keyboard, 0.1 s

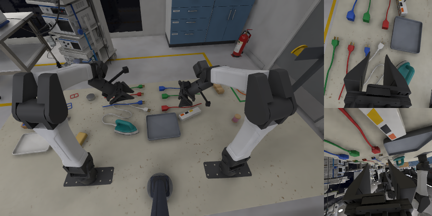R 100 556 479, -74 67 5, -3 4 -100, 51. L -155 508 491, 61 78 11, 14 3 -99, 41. Camera 639, 0 78 62, 100 0 0

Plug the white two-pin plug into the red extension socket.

R> a10 f2 w3 k2 q4 j1 L> d10 f13 w4 e4 j2
